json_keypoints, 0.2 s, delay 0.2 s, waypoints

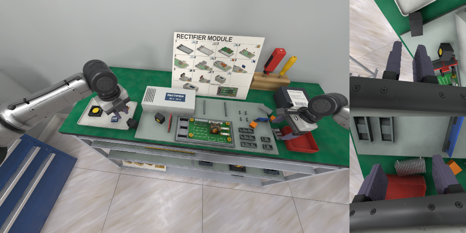R 466 -495 65, 1 21 -98, 100 0 2, 72. L 555 179 151, 0 0 -100, 64 -76 0, 21. Camera 230 -6 587, 55 -5 -84, -9 -100 0
{"right": {"points": [464.5, -519.8, 182.5, 420.4, -494.9, 64.4, 512.1, -494.6, 65.8]}, "left": {"points": [555.0, 178.9, 271.1, 568.5, 163.4, 151.0, 541.8, 195.0, 151.1]}}

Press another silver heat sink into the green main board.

{"right": {"points": [464.2, -520.0, 162.4, 420.3, -494.6, 44.4, 512.0, -494.9, 45.9]}, "left": {"points": [554.8, 179.0, 270.7, 568.4, 163.6, 150.7, 541.9, 195.3, 150.7]}}
